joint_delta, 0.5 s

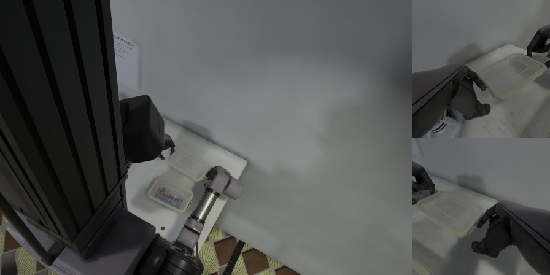R joints 17 -6 92 21 -78 2, 554 -129 45, -14 43 -89, 98 17 -7, 19, tips 15 23 124, 22 69 125, 5 44 74, -11 40 66, -27 38 60. L joints 21 -10 86 21 -79 -4, 566 89 45, -18 -41 -89, -96 28 7, 18, tips 15 -23 124, 22 -68 125, 5 -43 74, -11 -40 66, -27 -38 60. Torso joints 611. Base. Camera -171 -275 1406, 55 16 -82, 46 -88 14

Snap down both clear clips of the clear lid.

R494535543544479555508t500497500i501509501m500500501r500500501l500500500 L498531541541472553509t500502500i501491500m500500500r500500500l500500500 B500500500
